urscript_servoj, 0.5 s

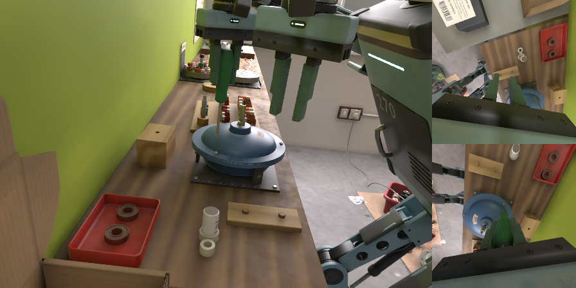R joints 135 3 -86 77 -76 98 -41, 492 51 240, 0 0 -100, 89 46 0, 27. L joints 155 60 -102 122 -65 97 122, 399 268 258, 1 -1 -100, 87 -50 1, 22. Torso joints 374. Base. Camera 484 689 387, 1 -91 -42, -99 -5 9
servoj([2.3596, 0.0452, -1.4994, 1.3439, -1.3180, 1.7079, -0.7193]) # right
rq_move(193) # right
servoj([2.7110, 1.0396, -1.7725, 2.1237, -1.1281, 1.6871, 2.1286]) # left
rq_move(205) # left
set_torso([0.374])
set_base([0.000, 0.000, 0.0000])

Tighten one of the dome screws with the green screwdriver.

servoj([2.3040, 0.0306, -1.4228, 1.3295, -1.3862, 1.7695, -1.7861]) # right
rq_move(255) # right
